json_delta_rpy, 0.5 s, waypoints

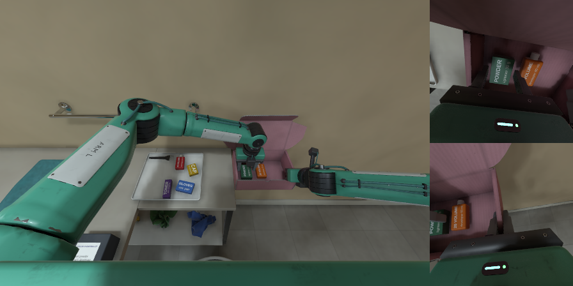R 516 -332 84, 66 0 -75, 0 -100 0, 9. L 539 -145 76, 0 0 -100, -1 -100 0, 57. Base. Head 0 47. Camera 136 -3 679, 68 0 -73, 0 -100 0

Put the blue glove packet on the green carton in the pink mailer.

{"right": {"position": {"x": -0.3, "y": 0.3, "z": 0.8}, "rotation": {"roll": 0.4, "pitch": -0.2, "yaw": 0.0}, "grip": 0.00}, "left": {"position": {"x": -1.3, "y": 2.2, "z": 71.1}, "rotation": {"roll": -0.1, "pitch": 0.0, "yaw": 0.0}}, "base": {"forward": 0.1, "left": 0.0, "turn_left": 0.0}}
